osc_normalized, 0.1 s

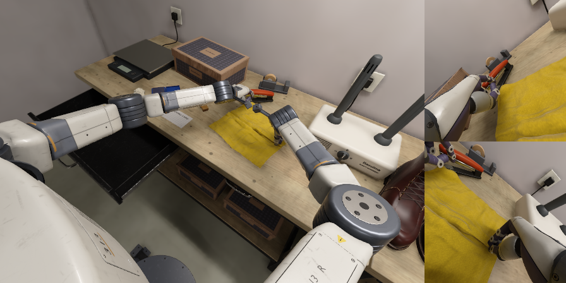R 735 -105 915, -1 0 -100, 99 -10 -1, 0, tips 15 38 125, 24 46 124, 8 48 126, -10 43 56, -22 41 51. L 824 120 927, 33 0 -95, -95 0 -33, 0, tips 33 -78 95, 29 -110 121, 5 -41 64, -10 -38 59, -22 -38 54. Base. Camera 166 -186 1510, 52 37 -77, 61 -79 3

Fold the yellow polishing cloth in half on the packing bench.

[0.000, 0.000, 0.000, 0.000, 0.000, 0.000, 1.00, 0.000, 0.000, 0.000, 0.000, 0.000, 0.000, 0.000, 0.000, 0.000, 0.000, 0.000, 0.000, 0.000, 0.000, 0.000, 0.010, 0.008, -0.003, 0.000, 0.000, 0.000, 1.00, 0.000, 0.000, 0.000, 0.000, 0.000, 0.000, 0.000, 0.000, 0.000, 0.000, 0.000, 0.000, 0.000, 0.000, 0.000, 0.000, 0.000, 0.000]
